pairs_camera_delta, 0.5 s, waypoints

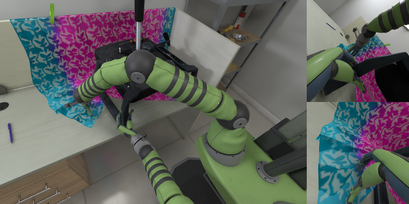R -399 45 898, -2 64 77, -48 -68 56, 78, tips 15 -6 144, 23 87 144, 6 87 144. L -142 55 786, -5 -76 65, 99 2 11, 20, tips 15 -15 148, 22 -55 144, 6 -45 142. Camera 785, 11 -64 -76

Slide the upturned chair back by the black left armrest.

R: position x=+8 y=-16 z=+25 rotation rx=+2.5 ry=+2.6 rz=-0.6 grip=+1 thumb thumb_x=+0 thumb_y=+0 thumb_z=+0 index index_x=+0 index_y=+0 index_z=+0 middle middle_x=+0 middle_y=+0 middle_z=+0 | L: position x=-2 y=-1 z=+2 rotation rx=+0.1 ry=+0.1 rz=+1.1 grip=-16 thumb thumb_x=+1 thumb_y=-27 thumb_z=-1 index index_x=-2 index_y=+18 index_z=-7 middle middle_x=-1 middle_y=+3 middle_z=+0
